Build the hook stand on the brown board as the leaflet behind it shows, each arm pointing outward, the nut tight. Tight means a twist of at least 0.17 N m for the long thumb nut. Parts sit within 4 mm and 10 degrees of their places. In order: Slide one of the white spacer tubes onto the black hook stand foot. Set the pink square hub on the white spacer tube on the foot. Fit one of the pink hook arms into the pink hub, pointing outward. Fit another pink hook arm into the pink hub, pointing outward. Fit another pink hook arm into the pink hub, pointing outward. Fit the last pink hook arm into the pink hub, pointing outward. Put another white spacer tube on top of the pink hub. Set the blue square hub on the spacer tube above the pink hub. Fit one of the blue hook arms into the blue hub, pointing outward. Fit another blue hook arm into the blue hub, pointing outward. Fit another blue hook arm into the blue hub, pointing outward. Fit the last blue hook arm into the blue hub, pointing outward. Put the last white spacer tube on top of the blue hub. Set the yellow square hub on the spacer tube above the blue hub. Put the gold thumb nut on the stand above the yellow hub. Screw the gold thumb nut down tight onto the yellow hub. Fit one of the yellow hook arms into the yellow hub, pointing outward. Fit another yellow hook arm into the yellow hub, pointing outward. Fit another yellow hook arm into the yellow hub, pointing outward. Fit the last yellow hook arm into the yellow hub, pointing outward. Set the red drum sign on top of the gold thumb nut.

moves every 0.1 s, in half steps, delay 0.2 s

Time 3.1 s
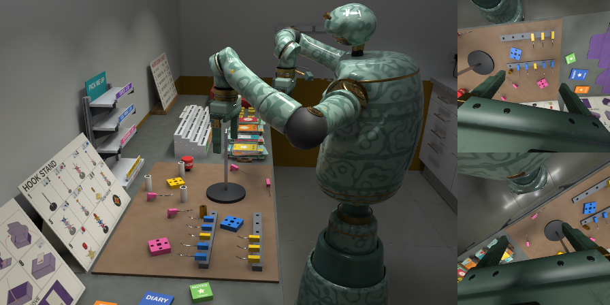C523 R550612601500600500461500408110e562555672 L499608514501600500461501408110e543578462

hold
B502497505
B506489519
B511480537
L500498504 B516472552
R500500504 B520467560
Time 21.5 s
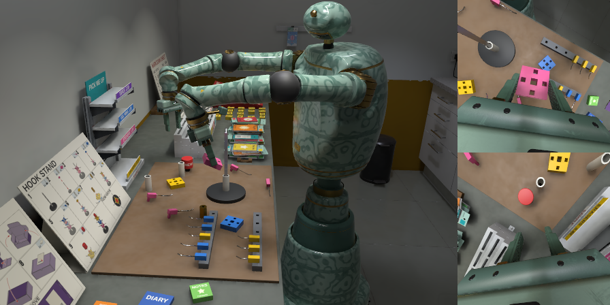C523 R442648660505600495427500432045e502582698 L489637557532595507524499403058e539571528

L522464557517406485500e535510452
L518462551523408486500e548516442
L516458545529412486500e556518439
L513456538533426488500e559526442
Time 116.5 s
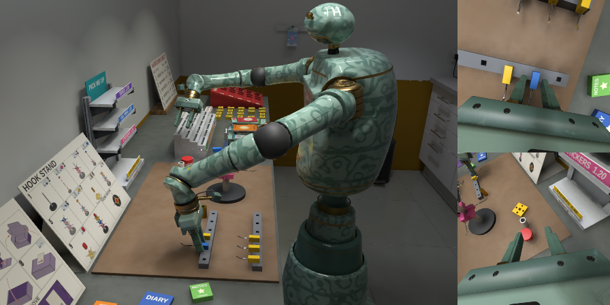C523 R451645662473571435408500538045e536602710 L481685503525597500494501400022e528594486

R502504496 L500496500
R505512489 L500492500
R507528477 L500486500
R507544466 L502478501
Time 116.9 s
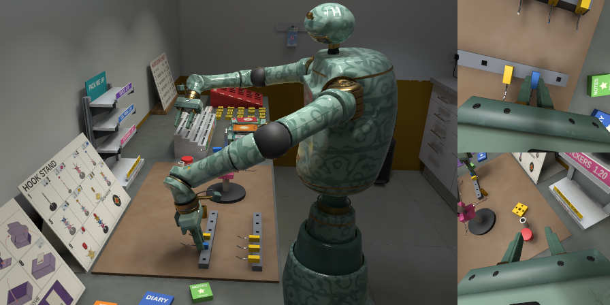C523 R451646661473571435408500538045e536602710 L481684503525597500494501400013e528594486

R510560454 L501466503
R515572443 L501456507
R515574441 L500446522501500503500
R512566449 L498440542502500505500e505462493
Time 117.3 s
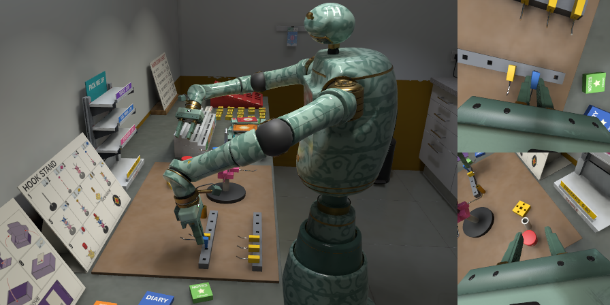C523 R453657653473571435408501538045e536607708 L481678504525597500494501400013e529591484

R510550461 L498436568501502509500e497458501
R507534473 L497434592501504513500e492460508
R505518487 L497434607503510514500e484464517
R504506495 L496436615503516514500e474464531
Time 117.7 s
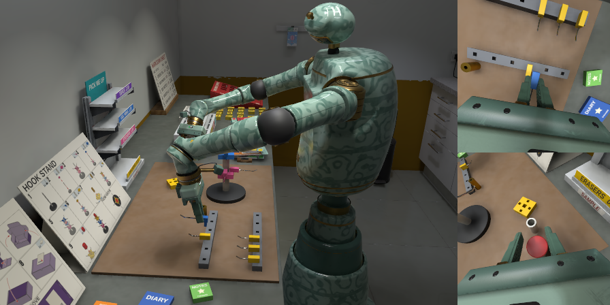C523 R455670642473571435408500538045e536615702 L481665515520598500493501400013e529584483

L496438620503524514500
L495436621505532515500
R500500500 L496438620505540513500
L496442620504544510500
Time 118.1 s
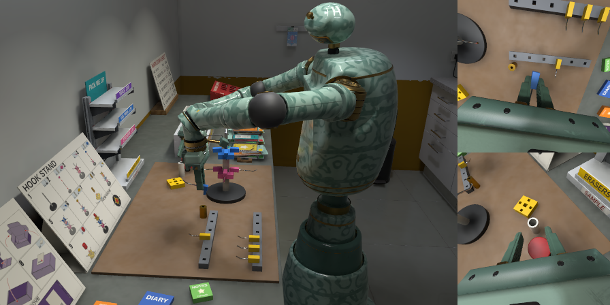C523 R455672641473571435408500538045e536616701 L480651540508600499478501403013e525576489

L497446622504546510500
L498448625505550509500
L503450624506556507500
L506456626504560506500
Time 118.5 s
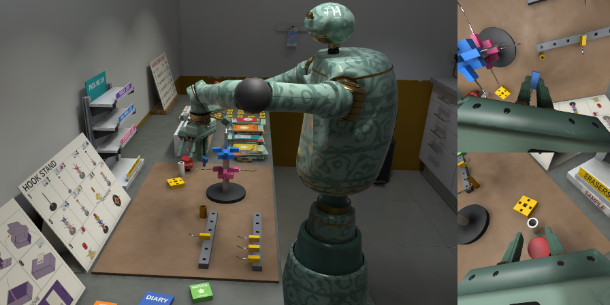C523 R455672641473571435408500538045e536616701 L479639567500600501446501416013e517570502

L513464625501566503500
L521474621496576498500
L533490609489576495500
L550510590480570496500
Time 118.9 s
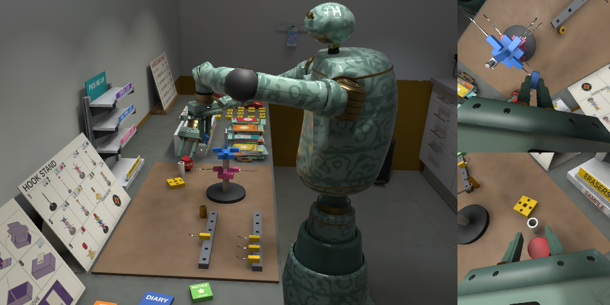C523 R455672641473571435408500538045e536616701 L482630594499600503413501451013e510568522

L560524564475556498500
L564536539472538499500
L557536519474522500500
L542528504480508501500
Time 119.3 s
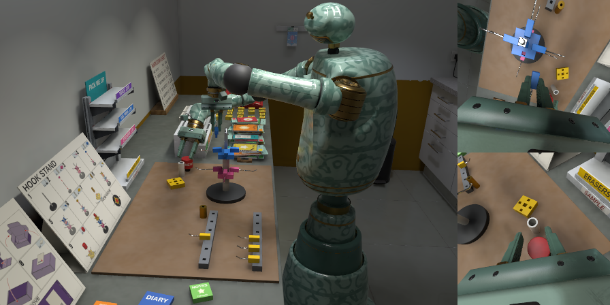C523 R455672641473571435408500538045e536616701 L493633612500599487400500497013e509569546

L525516497487500499500
L510506496
hold
hold
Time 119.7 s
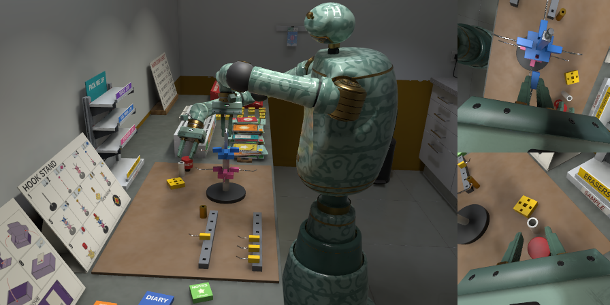C523 R455672641473571435408500538045e536616701 L501639613499597474400500503013e510569556

hold
R498504495 L500500494
R496512488 L501500483500498500500
R491522479502502501500 L500502470501496498500
R490528472 L500504463503496499500
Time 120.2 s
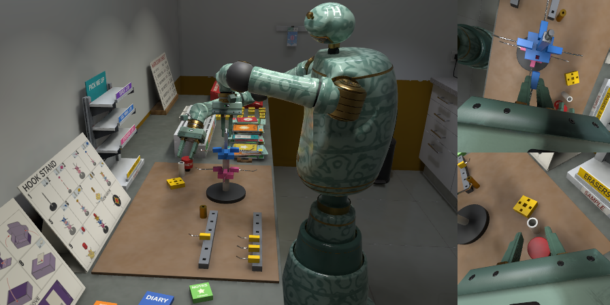C523 R455673641473571435408500538045e536617701 L501639613499597474400500503013e510569556

R489528474 L500506468503496499500
R491522479 L501508477
R495514487 L501508487
R499508493 L500510496
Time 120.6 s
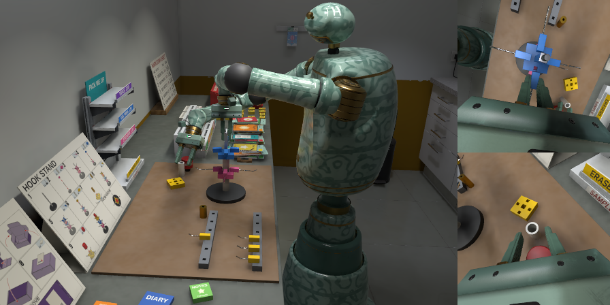C523 R453678636473571435408500539045e533619695 L500640606501597476400501500013e509569548

R500504496 L500510500
L502510501
L502506501
L502508501501500498500
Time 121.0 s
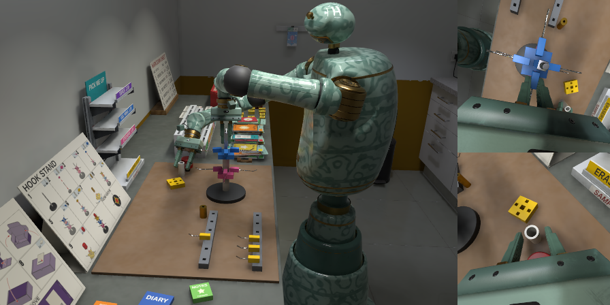C523 R452681634473571435408500539045e532620692 L500642604501597476400501500013e508571547

hold
hold
hold
L500500500
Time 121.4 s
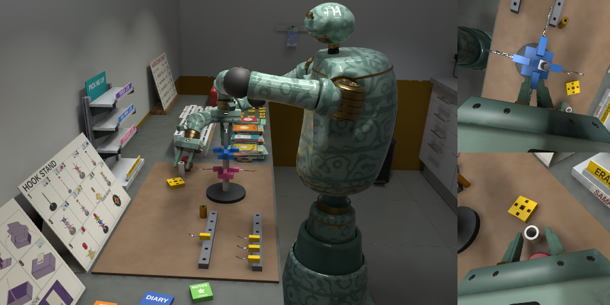C523 R452681633473571435408500539045e532621692 L500643604502597476400502500013e508572547

L500504500
L503508499
L504512500
L503510499
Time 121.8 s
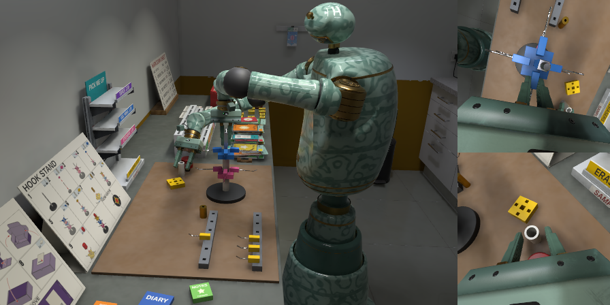C523 R452681634473571435408500539045e532620692 L500644604502597476400502500013e508572547

L502506501
L502502501
hold
hold
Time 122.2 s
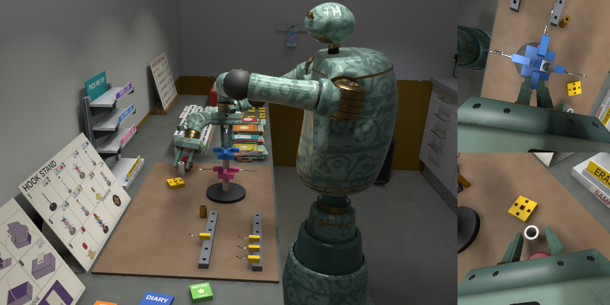C523 R452681634473571435408500539045e532620692 L500646604502597476400502500013e508573547

hold
L504502500
hold
hold
hold
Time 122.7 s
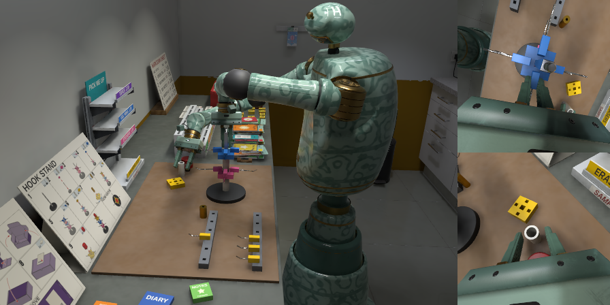C523 R452681634473571435408500539045e532621692 L501646604501597475400501500013e508573548

R502498501500500500460 L502502501500500500517
R502498501500500500460
R500498500500500500467
hold
L503496499
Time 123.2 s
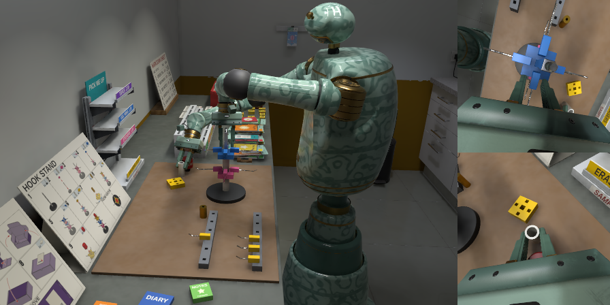C523 R452681634473571435408500539023e532620692 L501646604501597475400501500030e508573548

L502490501
R502496501 L500480504
R502494501 L499470508
R502486501 L491464507502496501500
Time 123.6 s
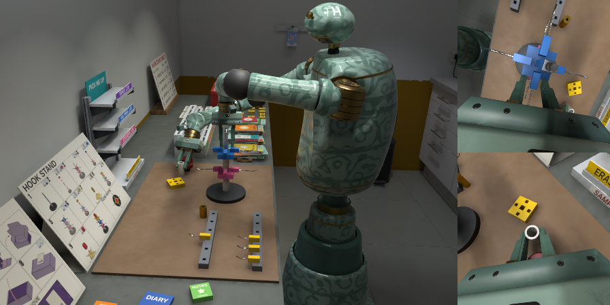C523 R452681634473571435408500539023e532620692 L501645604501597475400501500030e508573548

R503478499 L474462505503490499500
R503468499 L451466497504478500500
R503458497 L427474487508464501500
R510446491502496501500 L410486476511448505500
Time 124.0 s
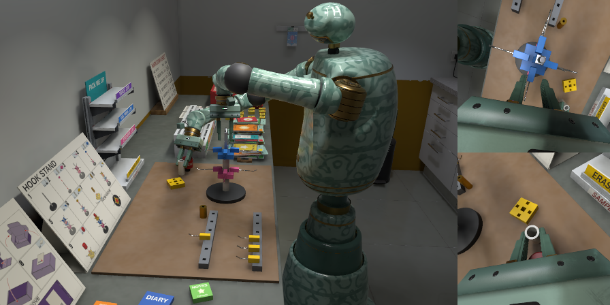C523 R452678634472571436408500539023e532619693 L498638606502597476400502497030e509569548

R525434482503494499500 L400496463513434505500
R541422474503492497500 L401502451512424507500
R556416463505488498500 L411510437511416511500
R570410457505484498500 L430520428510414513500
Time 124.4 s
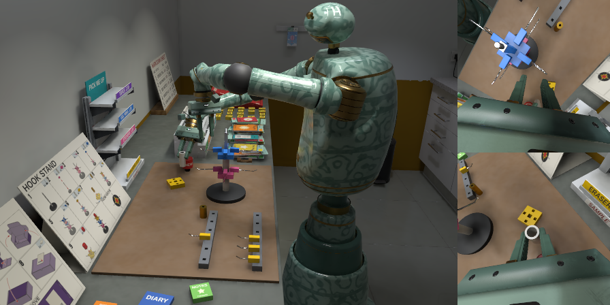C523 R455667632474572436407499537023e533614699 L479635601508599486408502460030e508569545

R578406457503482497500 L449532414508414512500
R582402458501482498500 L472546406506418511500
R581402460500482500500 L495558403504424510500e512498408
R584402465498482499500 L516564405502434510500e515500411
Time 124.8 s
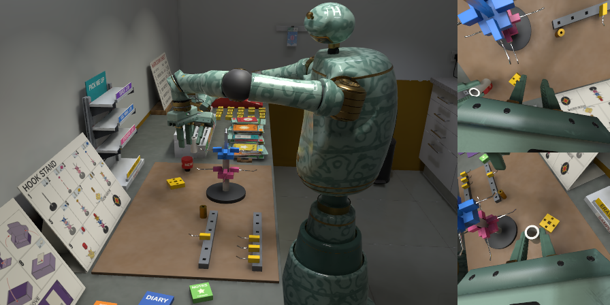C523 R469648623481575436404499528023e534604706 L463639586506600497450501413030e508572534

R585400468496482498500 L529570408500446506500
R581406471494482500500 L536568418498460504500
R571420475494484500500 L537562431499474502500
R557438482494488500500 L532548448500486500500
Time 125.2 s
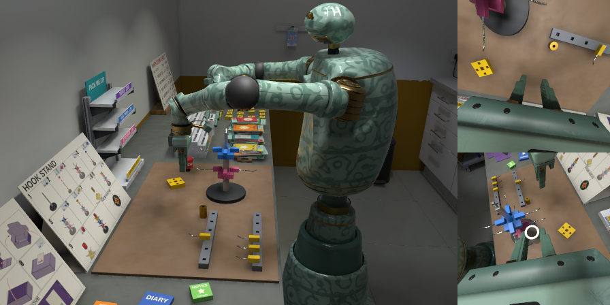C523 R486626616489574434401499516023e535595710 L464653565501600500499500400030e511573515

R539456490494492498500 L525532467
R522474494496496498500 L514518482500498500500
hold
hold
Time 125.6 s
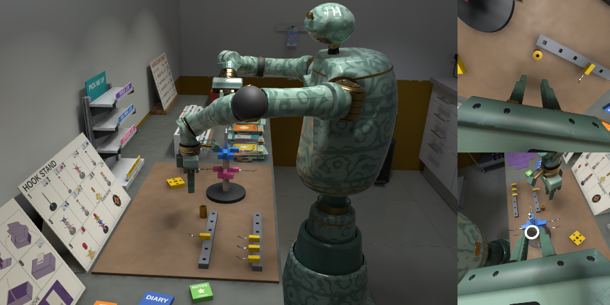C523 R499613612495571430400500507023e535591712 L471664553500600500513500401030e515576504

hold
hold
R501498492
R499500480
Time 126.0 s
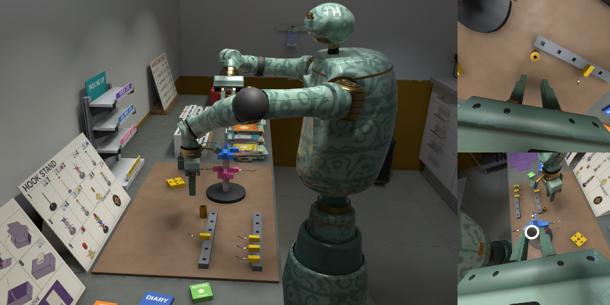C523 R499611611495571430400500507023e535590712 L472665552500600500513500401030e515577503

R499500467
R497500455
R496500451
R496500451
